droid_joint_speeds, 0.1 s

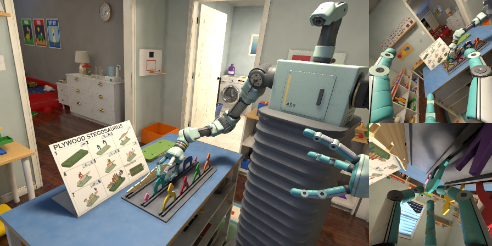R joints -15 32 11 102 70 -46 -108, 454 -390 96, 79 23 -57, -28 96 0, 30, tips 0 -23 147, 20 11 146, -20 12 146. L joints 71 69 -90 111 -15 46 142, 437 149 415, 12 -99 -7, -98 -11 -16, 142, tips 0 82 147, 71 -41 147, -71 -41 147. Torso joints 487. Base. Camera 989 287 652, -65 -69 -32, -74 67 7

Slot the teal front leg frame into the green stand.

[0.09, -0.04, -0.10, -0.26, 0.09, 0.16, -0.28, 0.79, 0.000, 0.000, 0.000, 0.000, 0.000, 0.000, 0.000, 0.000, 0.000, 0.00, 0.00, 0.00, 0.01, 0.00, -0.01, 0.00, 0.00, 0.000, 0.000, 0.000, 0.000, 0.000, 0.000, 0.000, 0.000, 0.000, 0.000, 0.000, 0.000, 0.00]
